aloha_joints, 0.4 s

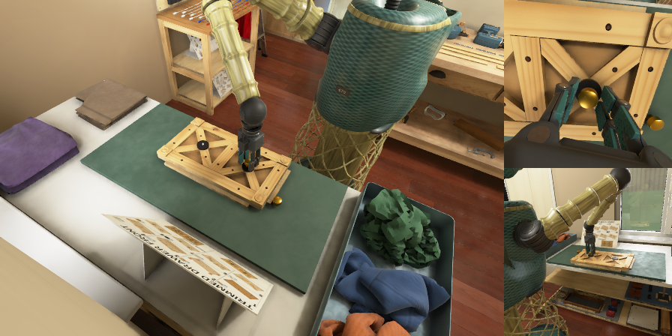R joints 124 28 40 121 -76 -49 -108, 612 -97 86, 0 0 -100, -4 100 0, 40. Torso joints 615. Base. Camera 1118 338 825, -50 -41 -76, -69 72 7
[2.170, 0.482, 0.697, 2.108, -1.319, -0.851, -1.893, 0.36, 0.615, 0.000, 0.000, 0.000]

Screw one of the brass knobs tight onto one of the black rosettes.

[2.053, 0.586, 0.850, 2.105, -1.410, -0.997, -2.684, 0.36, 0.614, 0.000, 0.000, 0.000]
